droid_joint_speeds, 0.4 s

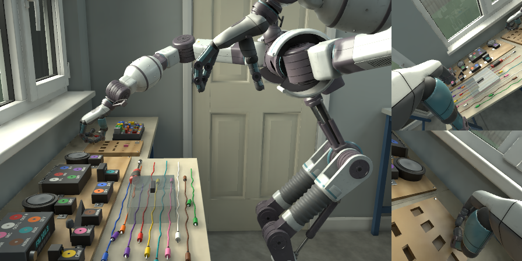R joints 126 32 -118 85 68 -30 44, 898 -72 26, 6 4 -100, 89 45 7, 0, tips 24 42 134, 27 68 136, 8 54 93. L joints 102 131 -53 128 112 -63 3, 362 582 369, 0 0 -100, -100 0 0, 119, tips 22 14 152, 30 -130 154, 6 -130 154. Torso joints 390. Base. Camera 445 1503 487, 0 -97 -25, -100 0 0

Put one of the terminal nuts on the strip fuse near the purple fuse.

[0.02, 0.01, 0.01, 0.01, 0.02, -0.02, -0.01, 1.00, 0.001, 0.010, -0.003, 0.003, -0.005, -0.004, 0.001, 0.000, -0.013, 0.00, 0.00, 0.00, 0.00, 0.00, 0.00, 0.00, 0.00, 0.000, 0.000, 0.000, 0.000, 0.000, 0.000, 0.000, 0.000, 0.000, 0.000, 0.000, 0.000, 0.000]
